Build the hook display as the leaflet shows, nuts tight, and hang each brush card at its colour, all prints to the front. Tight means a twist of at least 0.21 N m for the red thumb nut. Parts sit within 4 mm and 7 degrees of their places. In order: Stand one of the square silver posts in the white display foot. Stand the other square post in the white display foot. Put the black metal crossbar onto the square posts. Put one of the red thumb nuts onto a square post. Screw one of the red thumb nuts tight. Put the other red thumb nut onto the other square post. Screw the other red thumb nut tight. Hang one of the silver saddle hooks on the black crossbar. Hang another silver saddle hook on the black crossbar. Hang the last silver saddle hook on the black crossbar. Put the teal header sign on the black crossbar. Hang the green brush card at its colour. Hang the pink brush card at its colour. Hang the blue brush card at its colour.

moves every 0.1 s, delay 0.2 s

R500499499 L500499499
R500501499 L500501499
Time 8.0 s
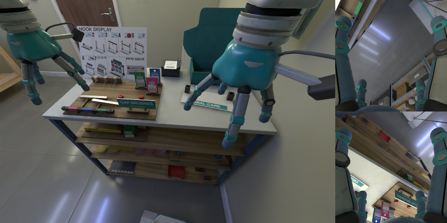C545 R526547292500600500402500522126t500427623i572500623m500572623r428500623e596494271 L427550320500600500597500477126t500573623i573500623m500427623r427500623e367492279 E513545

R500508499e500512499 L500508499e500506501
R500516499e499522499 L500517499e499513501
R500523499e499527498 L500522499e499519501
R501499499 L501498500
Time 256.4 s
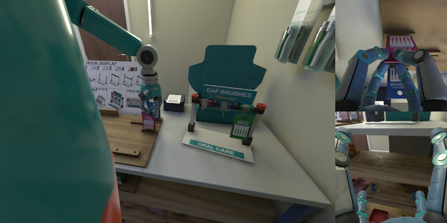C530 R553606245493495600568573509126t500427623i572500623m500572623r428500623e515556167 L482569359500600499417499444012t500513623i513500623m500487623r487500623e422477352 E557530

Lt500496500i494500499r505500500
Lt500499500i497500499m500503499r501500500
Lt500490493i483500489m500518488r516500490
Lt500480485i470500476m500531474r529500476
Lt500474479i464500465m500537464r535500466
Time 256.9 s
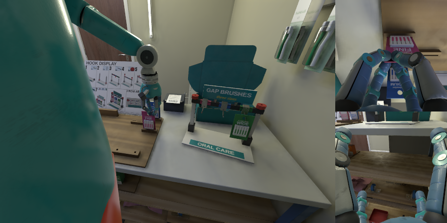C530 R554606245493495600568573509126t500427623i572500623m500572623r428500623e515556167 L482569359500600499417499444004t500509624i509500624m500491625r491500624e422477352 E557530

Lt500476481i465500467m500535466r533500469
L499497500
L499492500
L500486500t500477482
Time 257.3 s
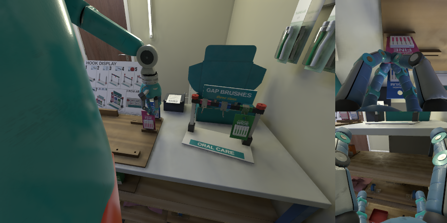C530 R554606245493495600568573509126t500427623i572500623m500572623r428500623e515556167 L482569359500600499417499444000t500506621i507500622m500494623r493500622e422477352 E557530

L500482499
L500482499
L500484500
L500490499
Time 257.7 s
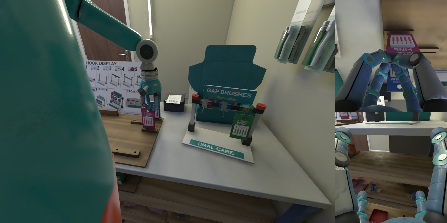C530 R554606245493495600568573509126t500427623i572500623m500572623r428500623e515556167 L482564359500600499417499444000t500506621i507500622m500494623r493500622e420472351 E557530

L500495500
hold
hold
hold
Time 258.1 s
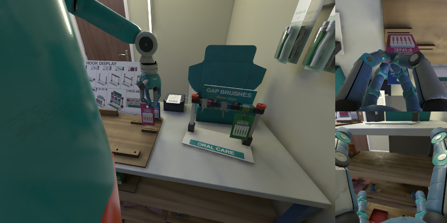C530 R554606245493495600568573509126t500427623i572500623m500572623r428500623e515556167 L482560359500600499417499444000t500506621i507500622m500494623r493500622e420471351 E557530

L506496495500502501500
L515493489500505501500
L528489480500508501500
L538486473500509502500
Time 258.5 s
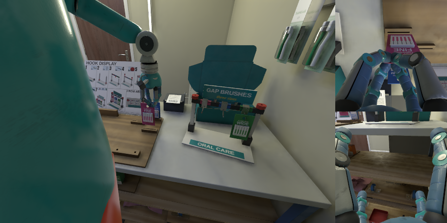C530 R554606245493495600568573509126t500427623i572500623m500572623r428500623e515556167 L484559358499600499416498445000t500506621i507500622m500494623r493500622e422472352 E557530

L545485468500509501500
L548487467500508500500e542523510
L549491469500506500500
L552495472500504499500
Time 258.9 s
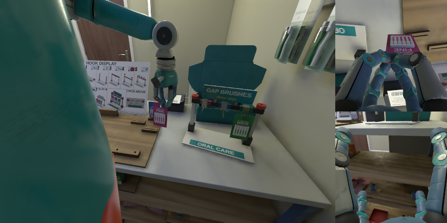C530 R553606245493495600568573509126t500427623i572500623m500572623r428500623e515556167 L501554346497600499410497457000t500506621i507500622m500494623r493500622e436482356 E557530

L550502479500502498500
L545508488500501497500
L533510496501501497500
L521508501501500498500
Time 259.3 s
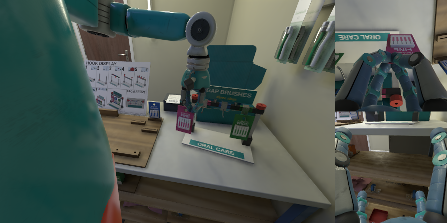C530 R553607245493495600568573509126t500427623i572500623m500572623r428500623e515556167 L520553336499600500408499462000t500506621i507500622m500494623r493500622e452490357 E557530

L509503502
L502500501500500499500
hold
hold
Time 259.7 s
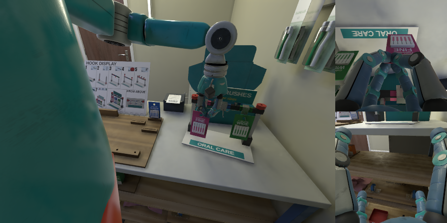C530 R553607245493495600568573509126t500427623i572500623m500572623r428500623e515556167 L531557336501600500407501462000t500506621i507500622m500494623r493500622e461495356 E557530

L500499502
L501499505501500499500
L502499508
L502500511502500499500
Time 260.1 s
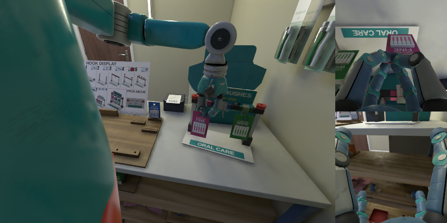C530 R553607245493495600568573509126t500427623i572500623m500572623r428500623e515556167 L531557336502600501407502462000t500506621i507500622m500494623r493500622e461495356 E557530

L504501512504500498500
L504502512506500497500
L505501513507500497500
L505501513507500497500
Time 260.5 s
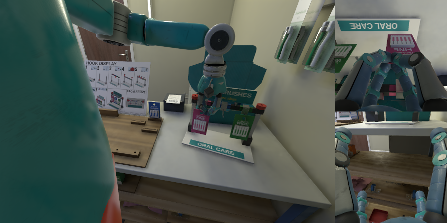C530 R553607245493495600568573509126t500427623i572500623m500572623r428500623e515556167 L533558341504600504407505462000t500506621i507500622m500494623r493500622e461495356 E557530

L504501510505500498500
L502501507503500499500
hold
L500499501
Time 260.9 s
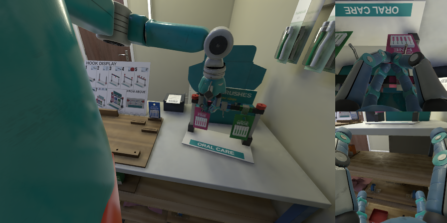C530 R553607245493495600568573509126t500427623i572500623m500572623r428500623e515556167 L535559346508599513408512463000t500506621i507500622m500494623r493500622e461495356 E557530

hold
hold
Lt500483488i472499477m500529477r527499479
Lt500494496i489500493m500511493r510500494
Lt500501500i501500500m500499500r499500500
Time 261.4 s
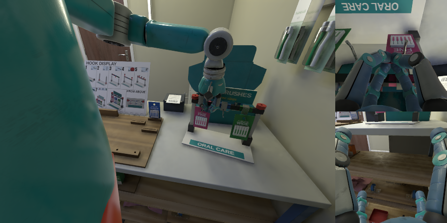C530 R553607245493495600568573509126t500427623i572500623m500572623r428500623e515556167 L535559347508599514408513463000t500506621i507500622m500494623r493500622e461495356 E557530

Lt500502500i502500500m500498500r498500500
Lt500503500i503500500m500497500r497500500
Lt500503499i503500499m500497499r497500499
hold
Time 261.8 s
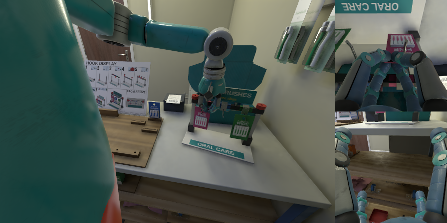C530 R553607245493495600568573509126t500427623i572500623m500572623r428500623e515556167 L535559347508599514408513463004t500509622i509500623m500491623r491500623e461495356 E557530

Li502500500
Lt500500501i502500500m500498500
L499494499t500501501i502500501m500497501r498500501
L499489498t500502502i502500501
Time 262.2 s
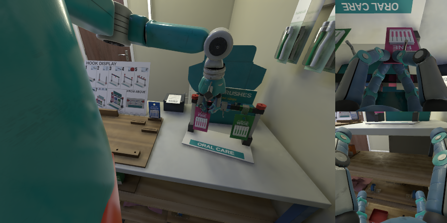C530 R553607245493495600568573509126t500427623i572500623m500572623r428500623e515556167 L535559347508599514408513463009t500511621i512500622m500489622r489500622e461495356 E557530

L498482495t500502501
L497478492r499500501
L497479492t500501500i501500500r499500501
L497484493
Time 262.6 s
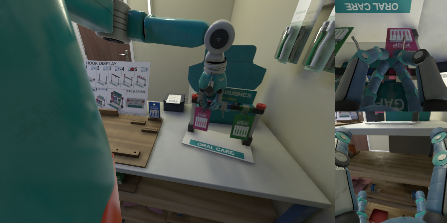C530 R553607245493495600568573509126t500427623i572500623m500572623r428500623e515556167 L535554346508599514408513463013t500513623i513500623m500486623r487500622e461493356 E557530

L498491495
hold
hold
hold
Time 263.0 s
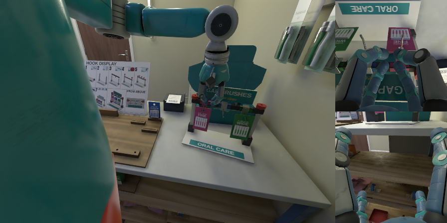C530 R553607245493495600568573509126t500427623i572500623m500572623r428500623e515556167 L534549344508599514408513463014t500514623i514500623m500486623r486500623e460490357 E557530

L491496502t500503500i503500500m500497500r497500500
L480493505
L466493512500498500500i502500500
L455494519499497500500
L450498527499497500500e448474498
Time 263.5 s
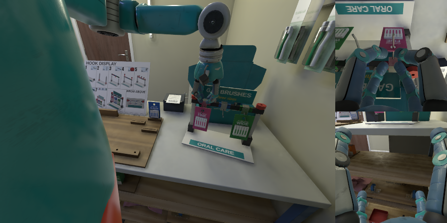C530 R553607245493495600568573509126t500427623i572500623m500572623r428500623e515556167 L528547345508599514408513463019t500516623i516500623m500484623r484500623e456489357 E557530

L449503532498497500500e450472494
L450508535497496501500e458474491
L452511537497495501500
L454514538497495502500
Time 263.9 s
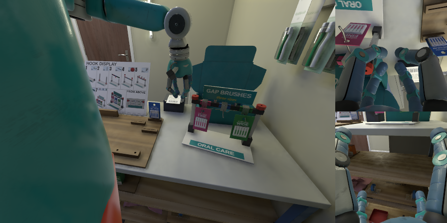C530 R554607245493495600568573509126t500427623i572500623m500572623r428500623e515556168 L504549360507599512410511457020t500517623i517500623m500483623r483500623e431476355 E557530

L456516538496495502500
L459518537494494503500
L463519535494494503500
L473516527496495502500
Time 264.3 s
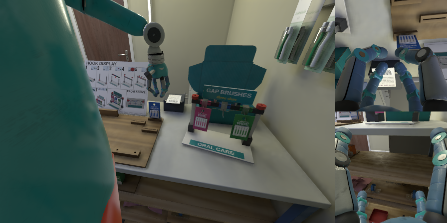C530 R554607245493495600568573509126t500427623i572500623m500572623r428500623e515556167 L487555374503600506413506450020t500517623i517500623m500483623r483500623e423471352 E557530

L483511517497496502500
L492505508
hold
hold
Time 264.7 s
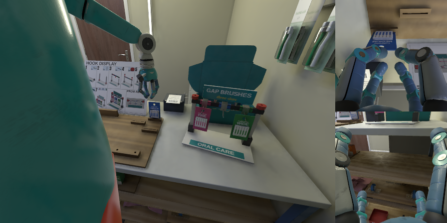C530 R554607245493495600568573509126t500427623i572500623m500572623r428500623e515556167 L477561384500600500417500444020t500517623i517500623m500483623r483500623e422473352 E557530

hold
hold
L501504500
L501510499499499500500
L501515499
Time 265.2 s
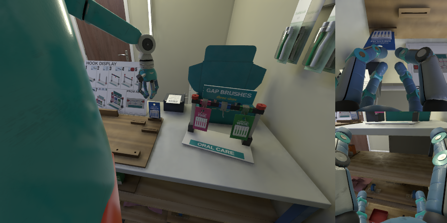C530 R553607245493495600568573509126t500427623i572500623m500572623r428500623e515556168 L477562384500600500417500444020t500517623i517500623m500483623r483500623e422474352 E557530

L501516500
L500513500
L499508500
hold
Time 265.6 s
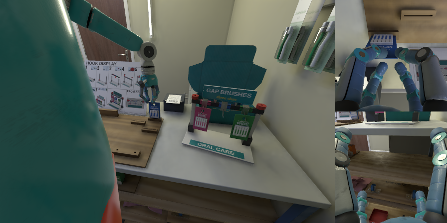C530 R553607245493495600568573509126t500427623i572500623m500572623r428500623e515556167 L477568384500600499417499444020t500517623i517500623m500483623r483500623e423478353 E557530

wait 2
Lt500496500i495500500m500505500r505500500
hold
Lt500496500i495500500m500505500r506500500
Lt500496500i495500500m500506500r506500500
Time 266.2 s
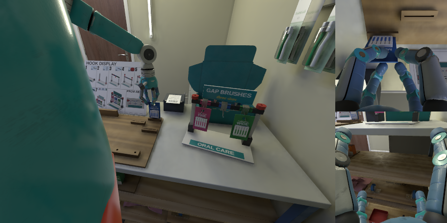C530 R553607245493495600568573509126t500427623i572500623m500572623r428500623e515556167 L477570384500600499417499444019t500516623i516500623m500484623r484500623e424479353 E557530

Lt500496500i495500500m500506500r506500500
Lt500496501i495500500m500506500r506500500
Lt500495500i498500499m500507499r507500499
Lt500495497i491500495m500510494r510500494
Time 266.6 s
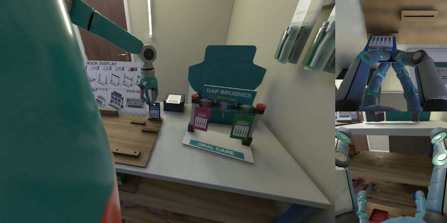C530 R553607245493495600568573509126t500427623i572500623m500572623r428500623e515556167 L477570384500600499417499444007t500511623i510500624m500490624r490500624e424479353 E557530

Lt500485489i476500483m500524482r524500482
Lt500477481i466500470m500534468r534500468
L500497499t500476480i465500467m500535466r535500465
L500492499i466500468r535500466
